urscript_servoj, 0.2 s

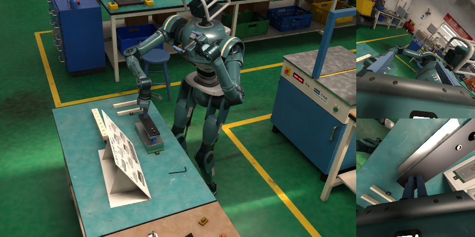R joints 70 13 -84 80 71 -88 -63, 477 -12 126, 0 1 -100, 77 64 0, 9. L joints 65 39 -10 98 -44 87 -2, 374 162 608, -20 -97 -11, -90 14 41, 110. Torso joints 477. Base. Camera 1634 1284 1367, -60 -54 -59, -69 72 4
servoj([1.2251, 0.2293, -1.4614, 1.3966, 1.2376, -1.5331, -1.1073]) # right
rq_move(235) # right
servoj([1.1420, 0.6814, -0.1820, 1.7134, -0.7635, 1.5258, -0.0328]) # left
rq_move(0) # left
set_torso([0.477])
set_base([0.000, 0.000, 0.0000])

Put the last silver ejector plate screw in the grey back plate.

servoj([1.2060, 0.2290, -1.4376, 1.4025, 1.2107, -1.5483, -0.6176]) # right
rq_move(255) # right
servoj([1.1458, 0.6805, -0.1833, 1.7118, -0.7638, 1.5257, -0.0310]) # left
